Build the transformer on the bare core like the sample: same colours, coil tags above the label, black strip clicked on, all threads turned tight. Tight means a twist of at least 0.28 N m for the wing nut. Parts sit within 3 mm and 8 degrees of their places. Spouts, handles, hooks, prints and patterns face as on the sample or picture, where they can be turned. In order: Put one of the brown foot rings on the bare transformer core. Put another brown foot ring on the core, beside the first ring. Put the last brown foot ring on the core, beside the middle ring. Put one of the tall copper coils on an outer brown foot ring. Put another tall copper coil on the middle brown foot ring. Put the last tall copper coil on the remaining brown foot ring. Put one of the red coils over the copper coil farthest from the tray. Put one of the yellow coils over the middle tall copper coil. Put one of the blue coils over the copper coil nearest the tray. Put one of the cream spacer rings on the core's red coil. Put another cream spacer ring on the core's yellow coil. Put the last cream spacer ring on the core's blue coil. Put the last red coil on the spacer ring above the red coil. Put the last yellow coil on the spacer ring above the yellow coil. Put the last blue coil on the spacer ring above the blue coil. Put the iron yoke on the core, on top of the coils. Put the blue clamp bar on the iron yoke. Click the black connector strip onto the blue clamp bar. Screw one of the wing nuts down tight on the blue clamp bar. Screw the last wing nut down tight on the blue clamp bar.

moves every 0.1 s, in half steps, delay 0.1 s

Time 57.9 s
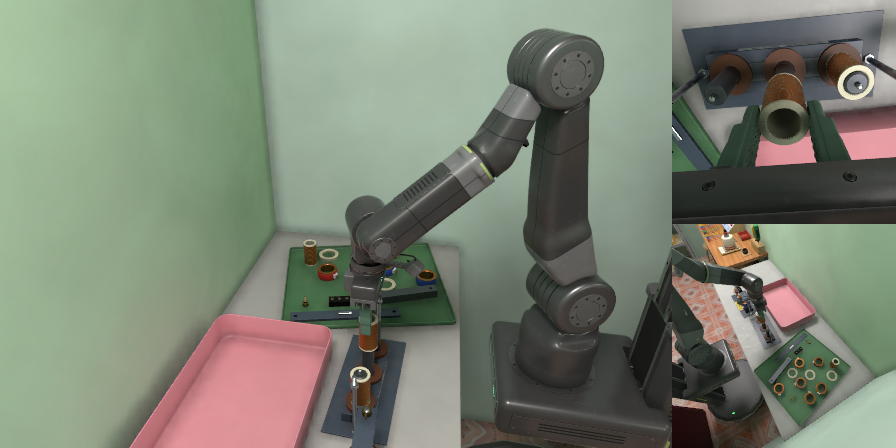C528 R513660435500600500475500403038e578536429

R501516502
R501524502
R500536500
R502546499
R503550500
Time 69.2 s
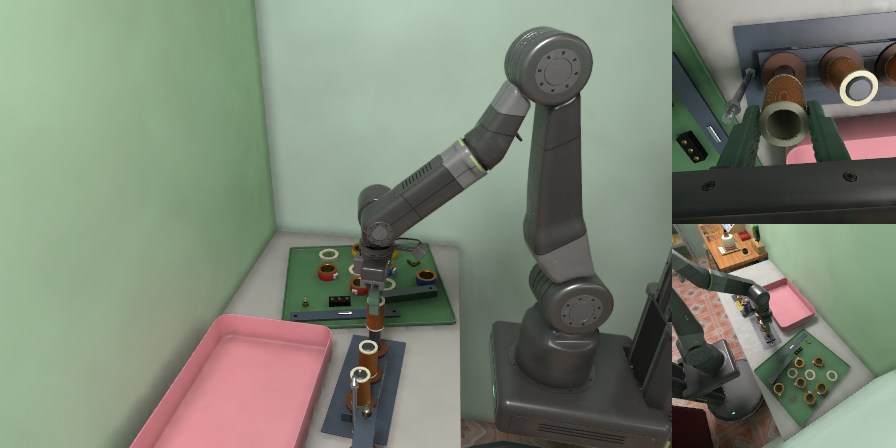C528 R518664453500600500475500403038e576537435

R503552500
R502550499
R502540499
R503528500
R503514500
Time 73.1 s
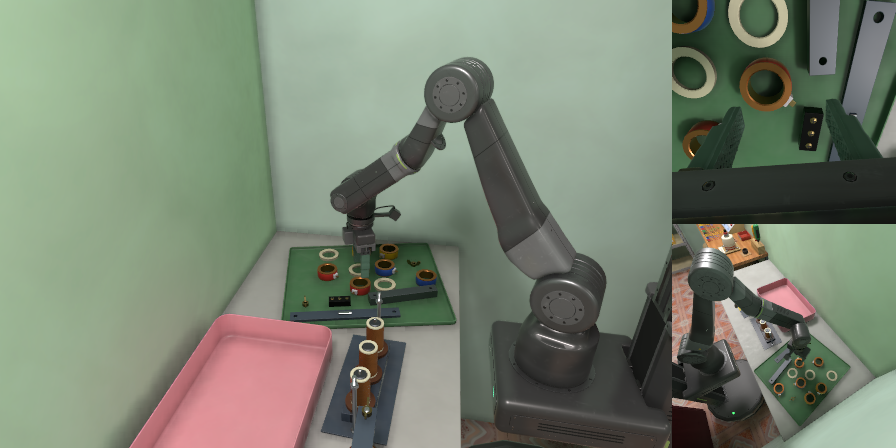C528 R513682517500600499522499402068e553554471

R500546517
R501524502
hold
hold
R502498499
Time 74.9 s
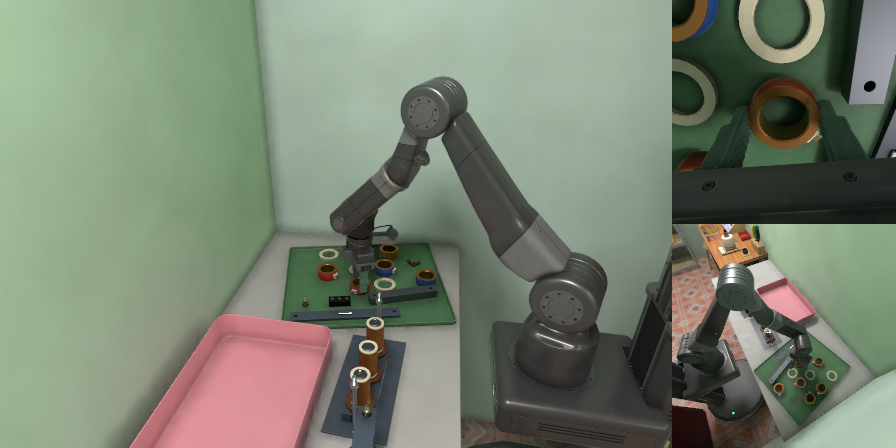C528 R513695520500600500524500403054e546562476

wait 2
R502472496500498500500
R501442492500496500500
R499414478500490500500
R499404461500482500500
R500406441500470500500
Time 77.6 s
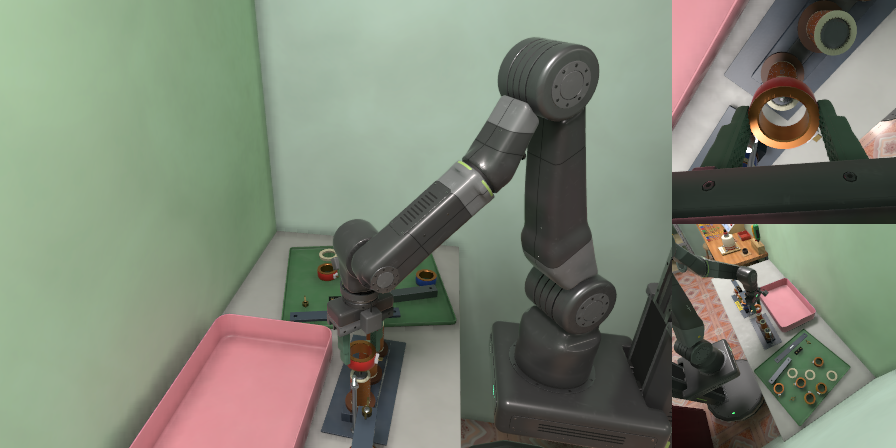C528 R508664417500600500586500550054e572539422

R500510500
hold
hold
R501508502
R501516502
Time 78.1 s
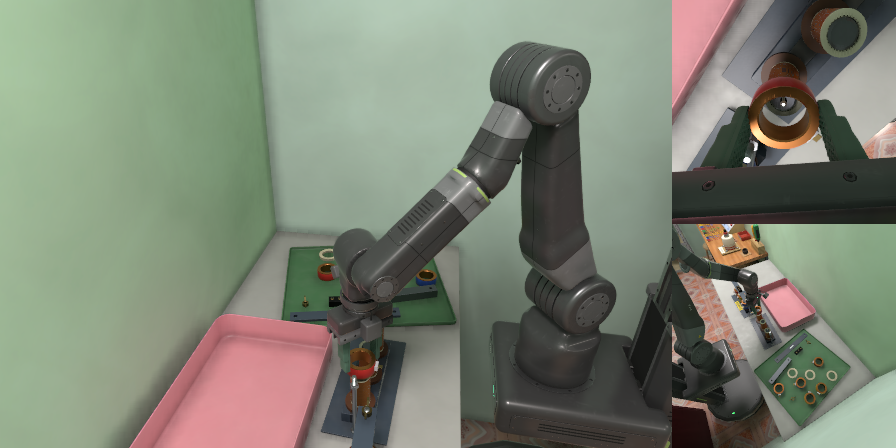C528 R508666416500600500586500550054e571539421

R501516502
R501512502
R503508500
R503508500
R501514502
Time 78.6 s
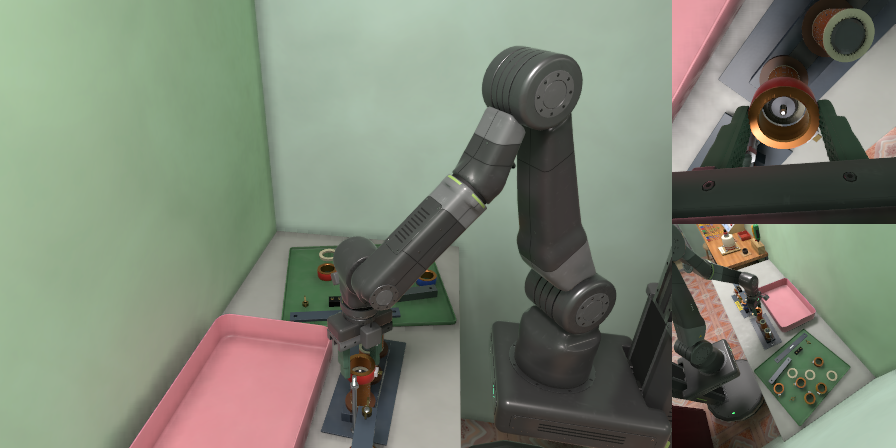C528 R508670417500600500586500550054e568541420

R501524502
R501536502
R500546500
R503552500
R503550500
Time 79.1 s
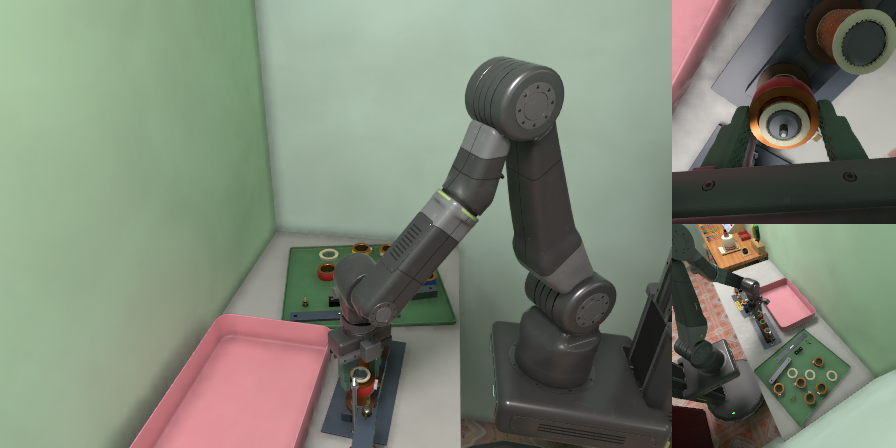C528 R508679417500600500586500550054e562544418

R503540500
R501526502
R501512502
hold
hold
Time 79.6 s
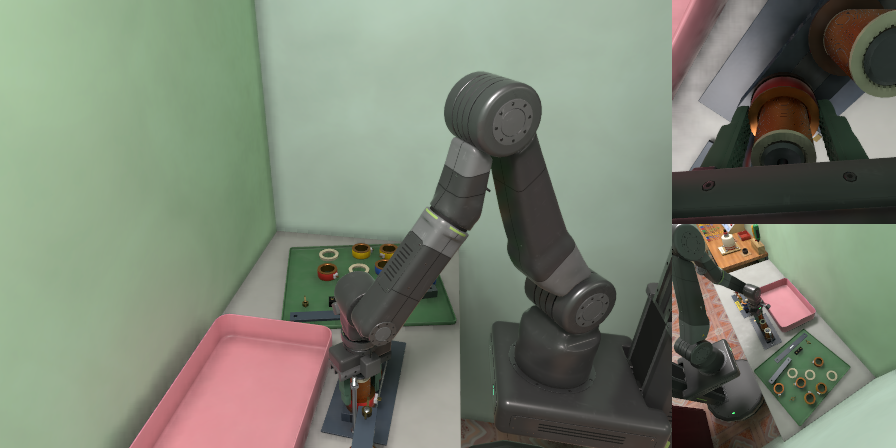C528 R508687417500600500586500550054e554548416

R503500500500500500510
R503500500500500500508
hold
hold
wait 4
R500472500
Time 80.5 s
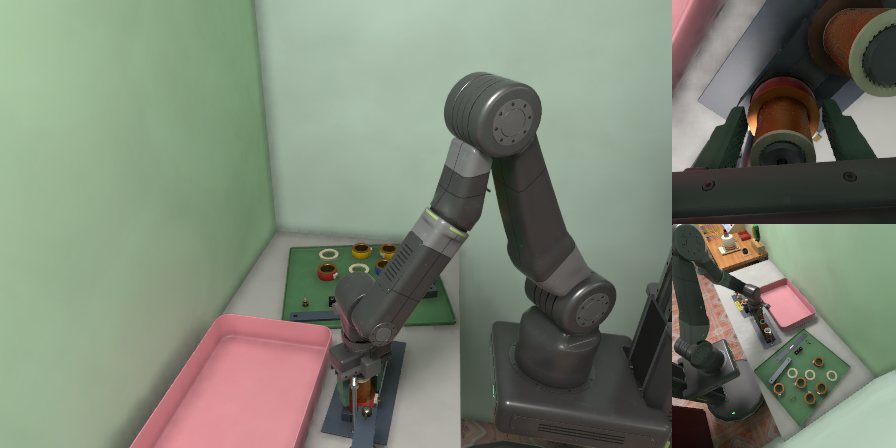C528 R508687417500600500586500550062e554548416

R501440502
R502412506
R503404518500504500500
R504414547502510499500
R506432577503516498509
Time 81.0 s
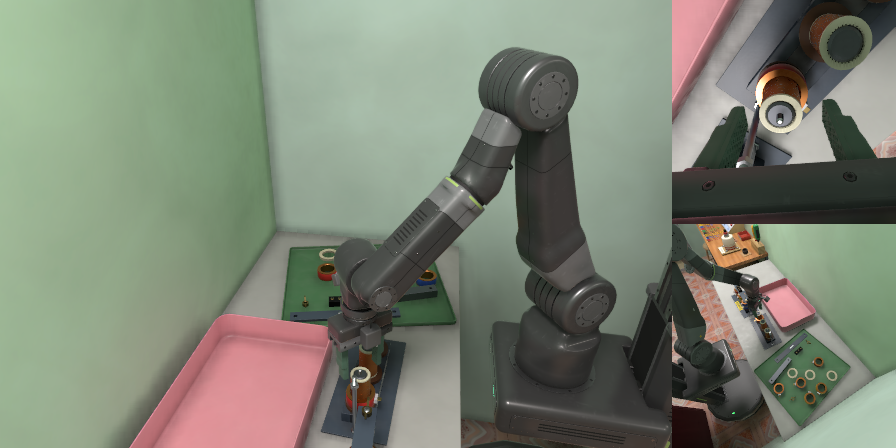C528 R508667421500600500588500547062e570539423

R506452599503520498500
R505466607503522498500
R504478610504524499500
R506484611504524499500
R507490613504524499500
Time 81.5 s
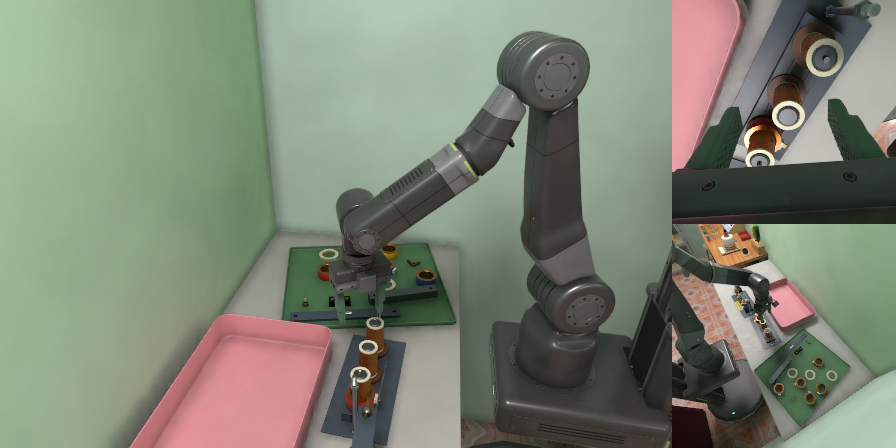C528 R510658449502600502596497529071e576537433

R507494613506524498500
R506500611506524498500
R506502611506524498500
R507504613504524499500
R507506613504524499500
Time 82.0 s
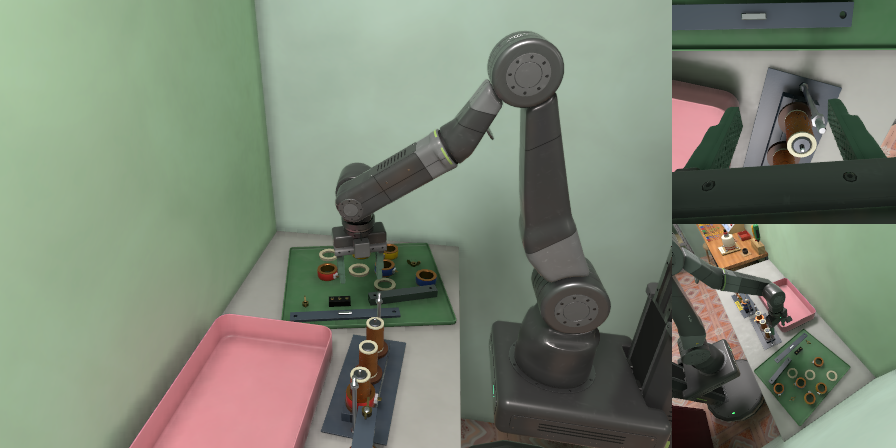C528 R511657478504600505600496507071e571539443

R506510611507522500500
R506512611507522500500
R506514611507524500500
R506516611506524501500
R506518609506522501500
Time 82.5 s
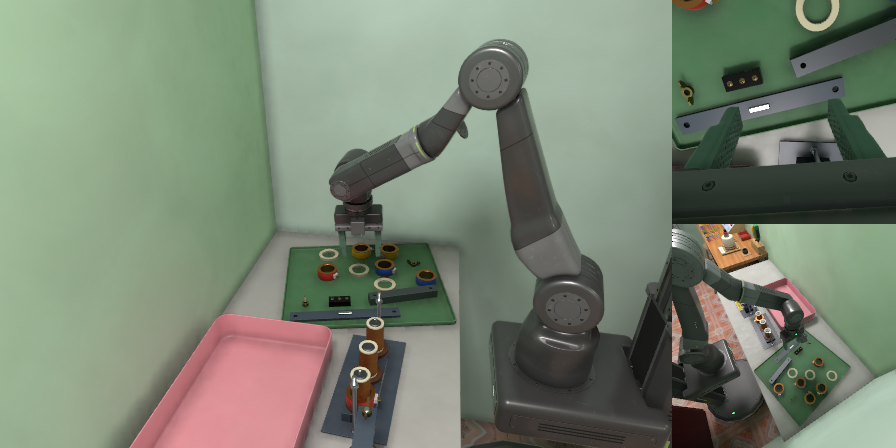C528 R513660505506599508599495487071e566543454

R506520609506522501500
R506522609507524500500
R505526607507524500500
R507530606506522501500
R507534603506522501500
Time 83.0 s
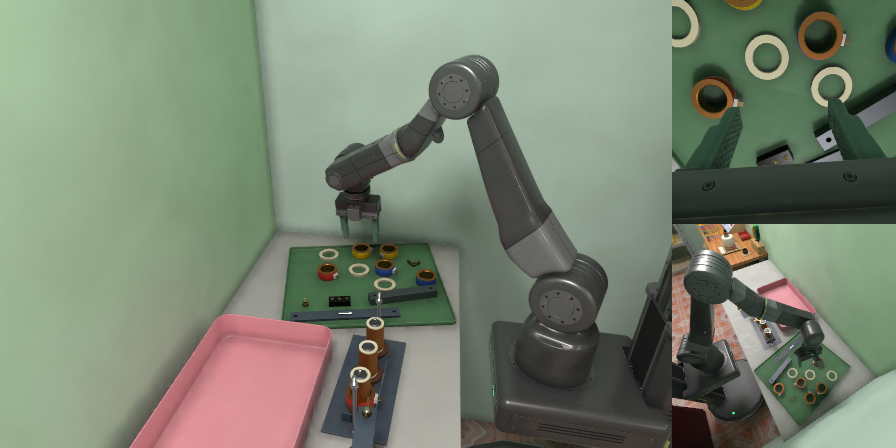C528 R514666535508599511594496466071e558551470

R508538600506522501500
R505544597507520503500
R505556587507518503500
R505564573506516501500
R502562545503510500500
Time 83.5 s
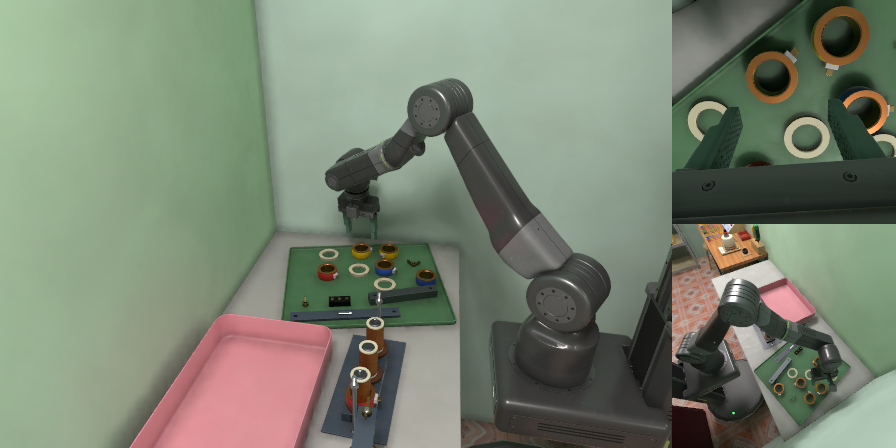C528 R516679560509599514586499449071e552565488

R502550520503504500500
R502528503
hold
R500498497
hold
hold
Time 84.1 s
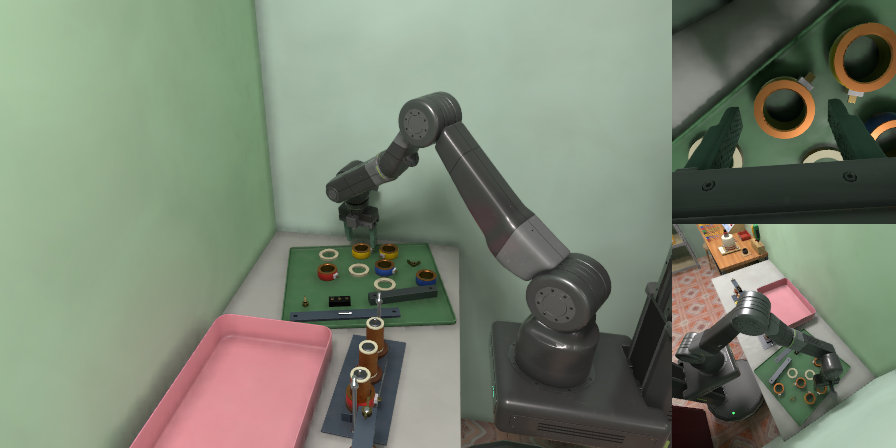C528 R516688565509598515584500446071e548573495

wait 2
R502498496
hold
R500496497
hold
R500498497
R500506497
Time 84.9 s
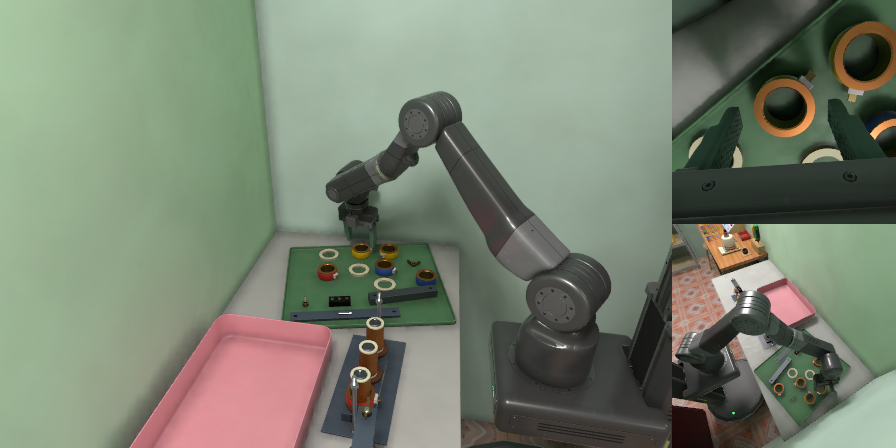C528 R516688565509598515584500446071e548573495

R500520497
R500528497
R500526497
R500516497500500500460
R502508499500500500460
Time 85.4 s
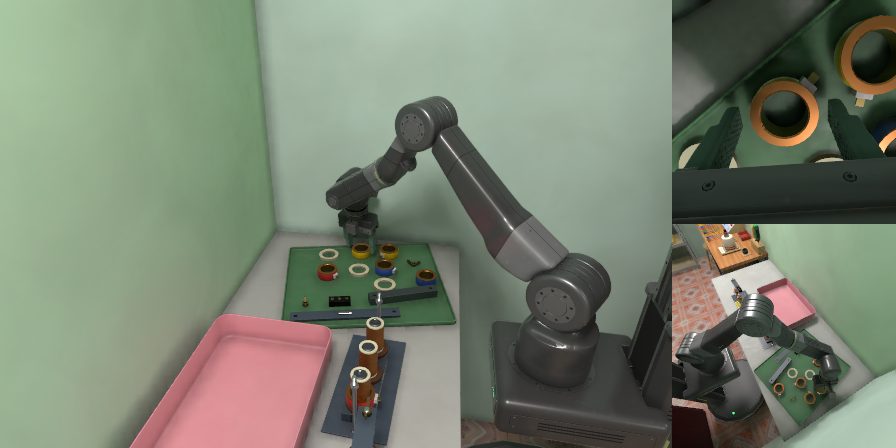C528 R516694565510598515584500446071e547576496

R502504499500500500460
R502500499500500500460
R500500497500500500490
R500500497500500500490
R500500497500500500490
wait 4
R501472494
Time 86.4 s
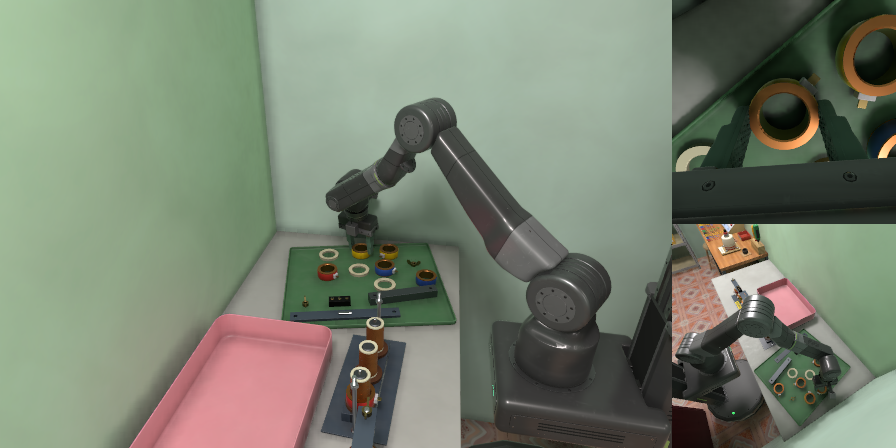C528 R516695565510598514584500446054e546577496

R501444487
R500422466501504502500
R501418443501506502500
R502422423500508500500
R501432411499510498500
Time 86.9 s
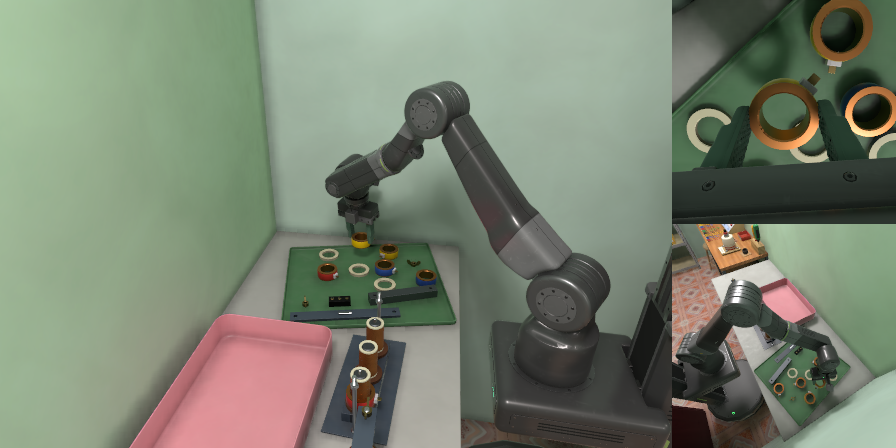C528 R515677554509598515582501443054e552563485

R500442404499510498500
R500450400500510500500
R500456397500510500500
R499458395500512500500
R499462395498512501500
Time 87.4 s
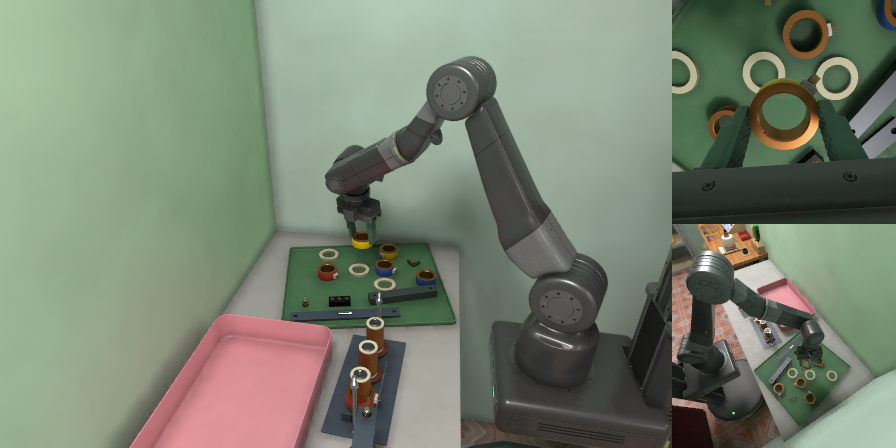C528 R515665530511598514577500436054e557552470

R501466394498512501500
R501470391499512498500
R500472390499512498500
R498474391500512500500
R499478392498512501500
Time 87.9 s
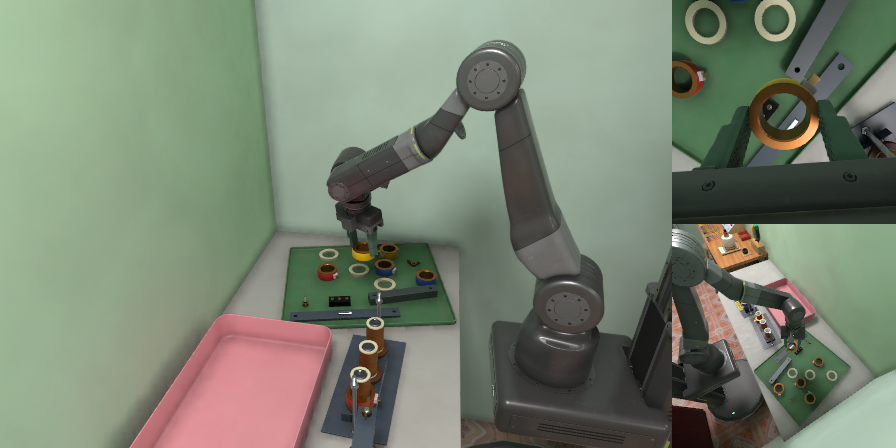C528 R514657499513598513569500427054e567542451

R500482390498510501500
R500484390500512500500
R500486390499512498500
R498490391497512500500
R497496389498512501500
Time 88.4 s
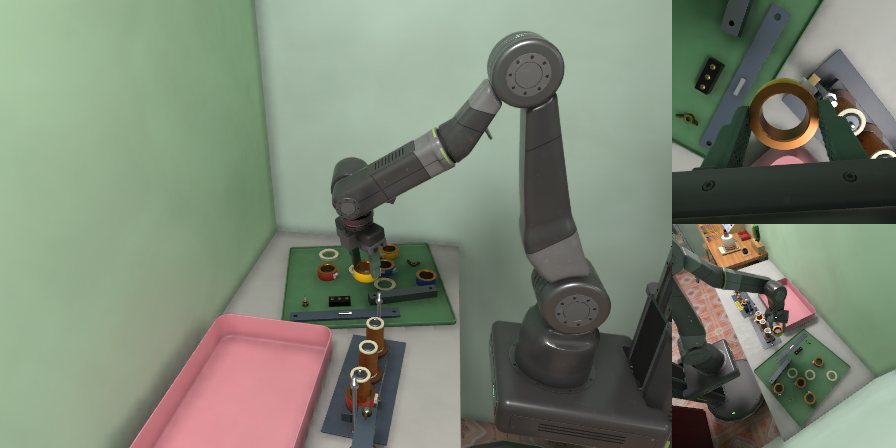C528 R514653470514598511561500420054e574538439

R499502388500512500500
R499508388498512501500
R498518394497512500500
R498536404497510500500
R498554418500508500500
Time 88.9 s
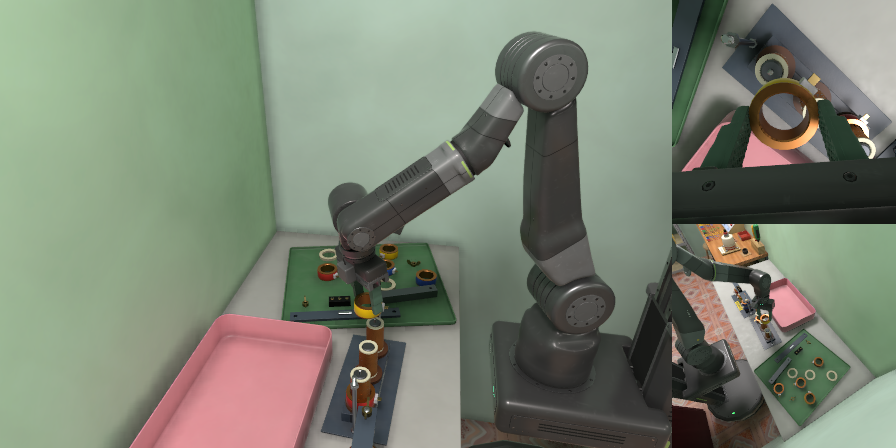C528 R514656444515598510553500415054e575537431

R498556450500506500500
R499550478
R501530494
R502510499
hold
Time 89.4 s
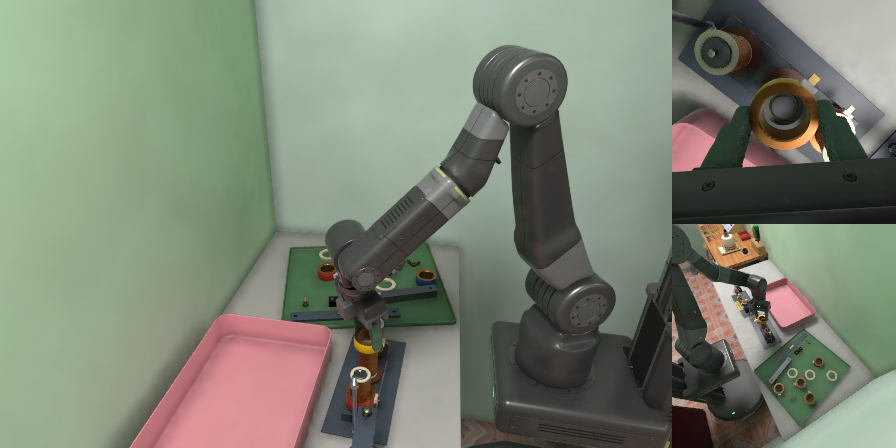C528 R513667435515598509550500413054e566541426

R501498502
hold
hold
R501498502
R501498504
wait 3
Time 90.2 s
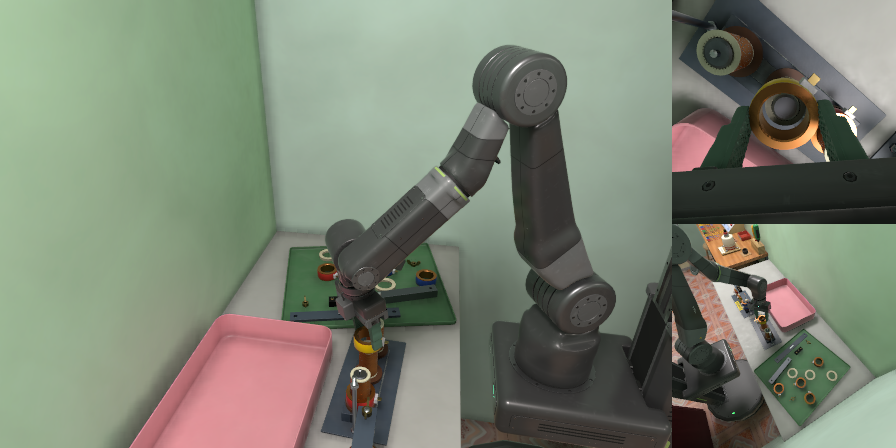C528 R513667435515598509550500413054e566541426

R502504499498500501500
R502508499
R503508500
R503508500
R503514500
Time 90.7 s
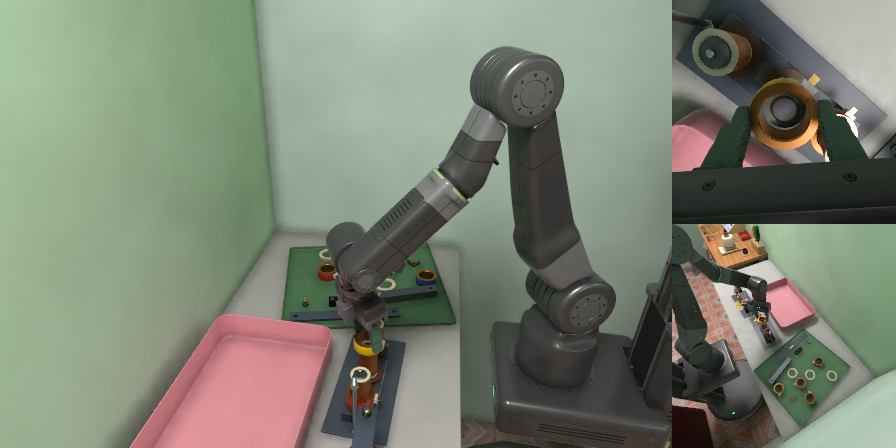C528 R513669435515599508550500413054e564541426

R503522500
R503536500
R500548500
R500552500
R501548502
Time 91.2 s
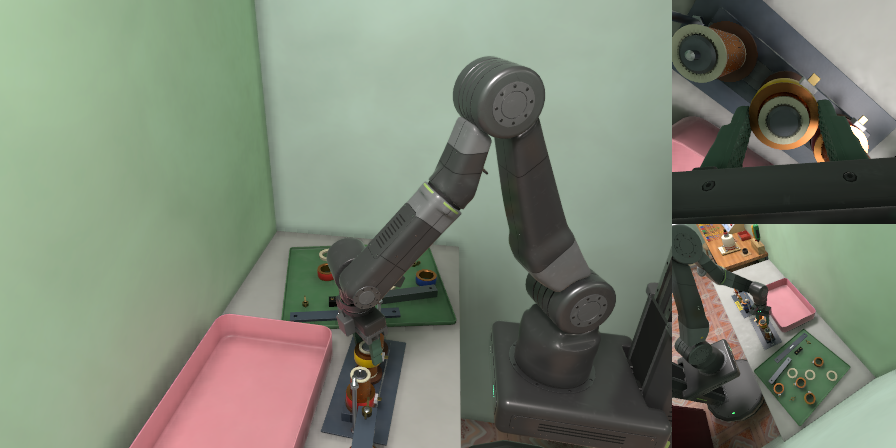C528 R513680435515599508550500413054e556546424

R503538500
R503528500
R503514500500498500500
hold
hold
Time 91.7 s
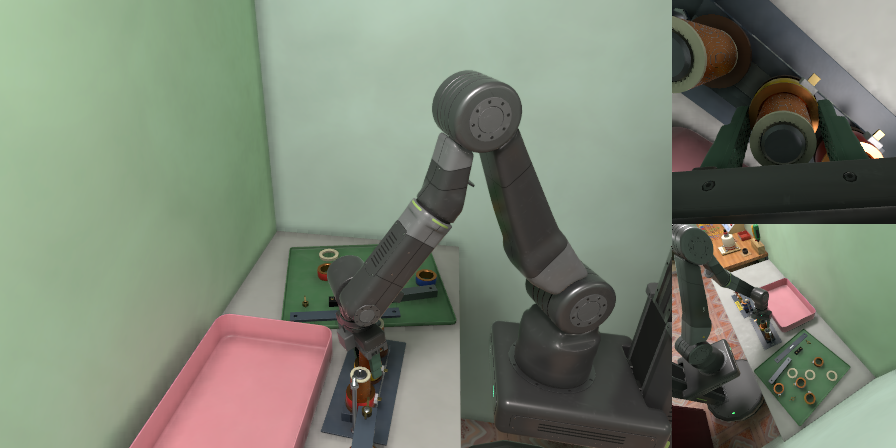C528 R513686435515599508550500414054e551549423

R503500500500500500510
R503500500500500500508
hold
hold
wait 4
R500470500
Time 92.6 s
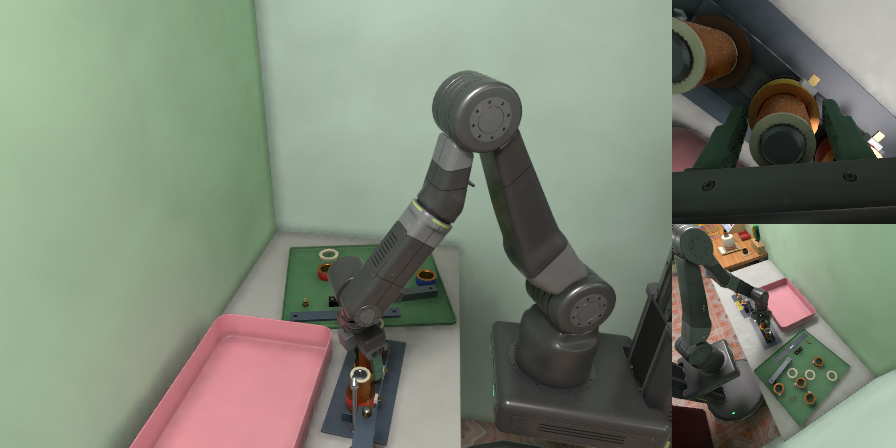C528 R513687435515598508550500414062e551549423

R501440502
R503414505
R505402514500502500500
R507408541498504501500
R513424570498506504505
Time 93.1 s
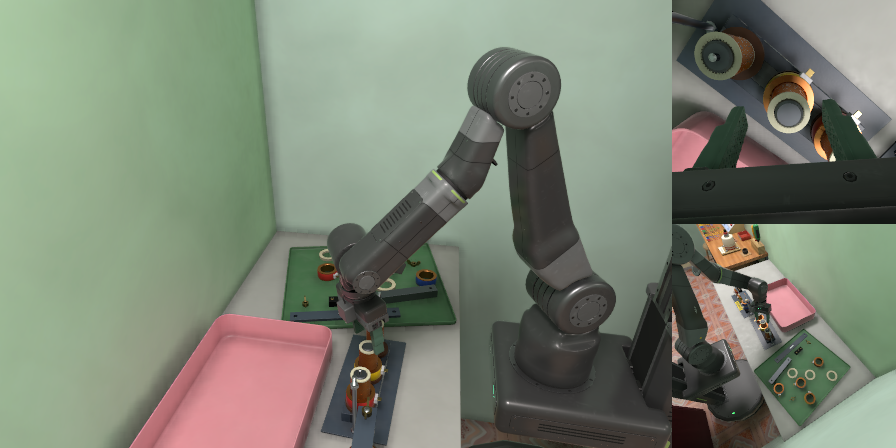C528 R513668437515599508550500413062e564542426

R516446592498508504500
R519462599501508504500
R518478605501508504500
R521486608501508504500
R519494609499508506500
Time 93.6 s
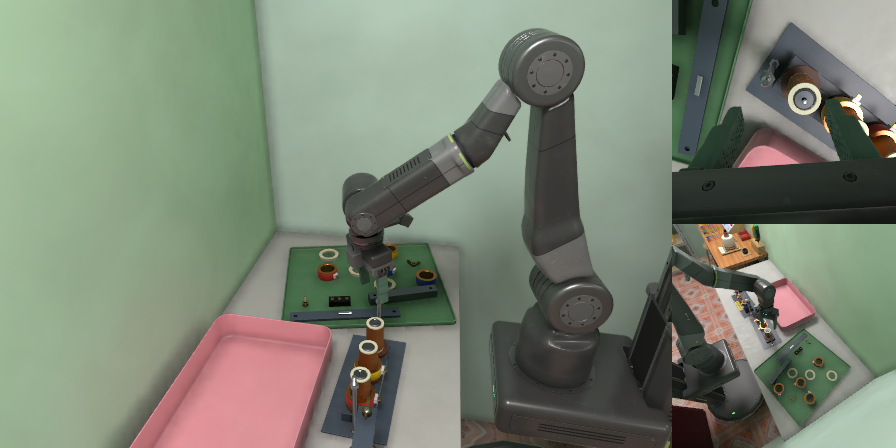C528 R519656465511599505543500410067e577537438

R519498609499508506500
R517506610501508504500
R519510609500508503500
R519516609498508504500
R519520609499508506500
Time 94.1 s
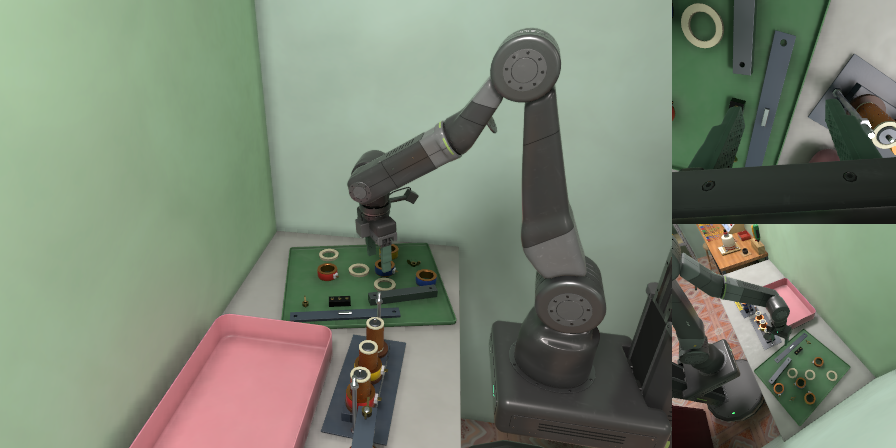C528 R523658494507600502536500407067e574538450

R518526608501508504500
R518530605501508504500
R519536602501508504500
R516542599499508506500
R516550594498508504500
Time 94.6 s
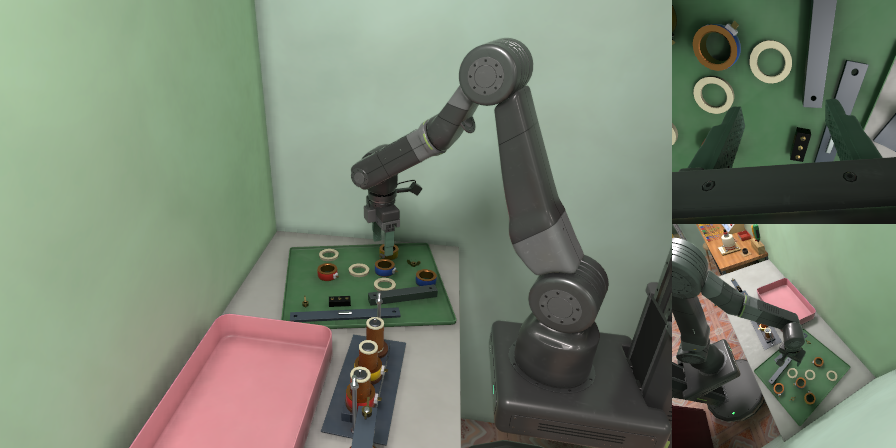C528 R528666522502600501529500404067e568545467

R517558589500508503500
R515570576500506503500
R510578559500504503500
R506572535501502502500
R504554512
